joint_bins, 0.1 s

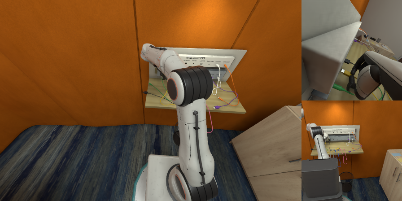R joints -21 28 77 -74 104 95, 693 62 926, 21 -8 -97, -9 -99 6, 0, tips 24 56 154, 26 77 156, 10 64 89, -15 61 79, -31 59 72. Torso joints 353. Base. Camera 20 162 1418, 67 4 -74, 7 -100 0

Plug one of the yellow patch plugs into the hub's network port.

128 129 127 128 128 128 0 128 128 128 128 128 128 128 128 128 128 128 128 128 128 128 128 128 128 128
